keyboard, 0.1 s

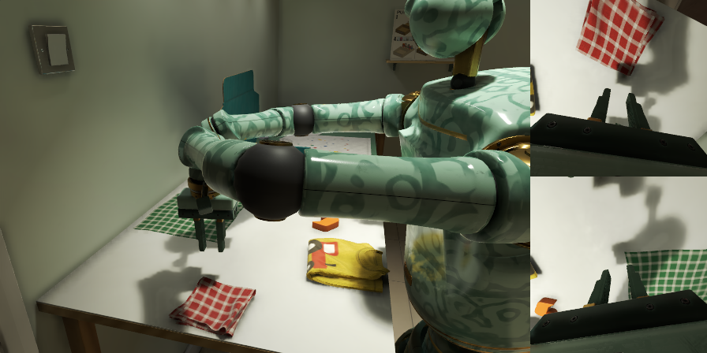R -99 405 787, 0 100 2, -99 0 11, 29. L -113 407 646, 2 100 0, -99 2 12, 29. Base. Camera 1266, 0 37 93, 100 0 0

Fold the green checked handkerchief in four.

B -1 -13 -1.8
